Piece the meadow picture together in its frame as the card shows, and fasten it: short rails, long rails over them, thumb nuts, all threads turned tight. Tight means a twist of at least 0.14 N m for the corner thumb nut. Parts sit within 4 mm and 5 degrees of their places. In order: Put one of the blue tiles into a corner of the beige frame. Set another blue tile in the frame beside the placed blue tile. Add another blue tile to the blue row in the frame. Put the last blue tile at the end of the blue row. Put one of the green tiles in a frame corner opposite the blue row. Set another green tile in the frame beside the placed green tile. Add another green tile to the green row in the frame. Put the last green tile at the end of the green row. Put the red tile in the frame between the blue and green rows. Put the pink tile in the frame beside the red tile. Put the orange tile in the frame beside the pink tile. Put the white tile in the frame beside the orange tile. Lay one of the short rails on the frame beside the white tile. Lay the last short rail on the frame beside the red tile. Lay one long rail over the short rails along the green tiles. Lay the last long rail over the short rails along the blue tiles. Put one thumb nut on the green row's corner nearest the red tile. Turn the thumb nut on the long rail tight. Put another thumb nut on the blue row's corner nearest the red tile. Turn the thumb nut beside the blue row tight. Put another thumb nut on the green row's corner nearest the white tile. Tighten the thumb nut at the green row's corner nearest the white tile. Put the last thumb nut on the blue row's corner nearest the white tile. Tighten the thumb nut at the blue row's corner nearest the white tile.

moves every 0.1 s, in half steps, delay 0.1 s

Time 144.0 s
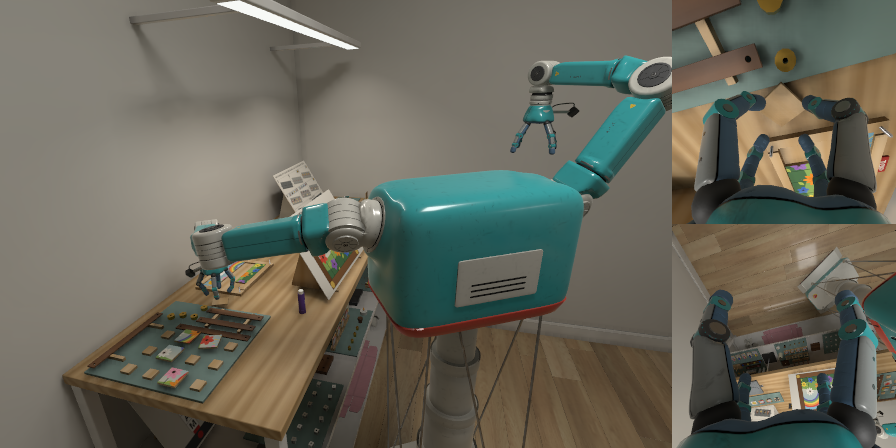C521 R652550528500600500402500478126t500427623i572500623m500572623r428500623e682507463 L395654509500600500402500480056t500535623i535500623m500466623r466500623e424587443

hold
hold
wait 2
L501508497500474500500
L503522497500452500500
L503530497500460500500
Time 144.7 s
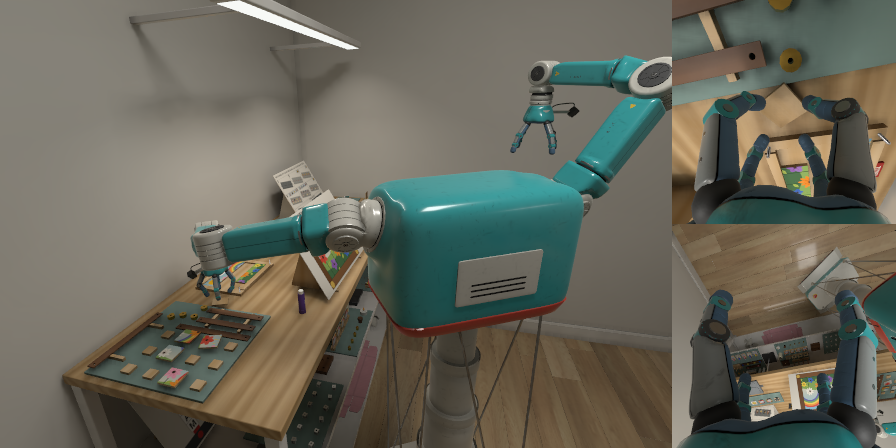C521 R652550528500600500402500478126t500427623i572500623m500572623r428500623e682507462 L396656509500600500405500467056t500535623i535500623m500466623r466500623e425587444

L503528497500478500500
L501524497
L499518498
L499508498
hold
